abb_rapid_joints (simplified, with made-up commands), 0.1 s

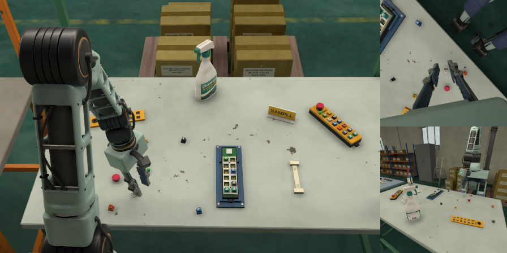R joints 1 22 -1 134 -15 25 -49, 366 -45 95, -1 -12 -99, -87 50 -5, 29. Torso joints 321. Base. Camera -329 -241 1085, 68 5 -73, 4 -100 -3
MoveAbsJ [1.2,21.5,-1.0,134.3,-14.9,25.2,-48.6], v10, fine, tool0;
g_MoveTo 28.7;
Set_torso [321.4];
Set_base [0.0,0.0,0.0];

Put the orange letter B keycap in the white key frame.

MoveAbsJ [-5.7,21.5,1.9,135.3,-18.5,26.6,-47.9], v300, fine, tool0;
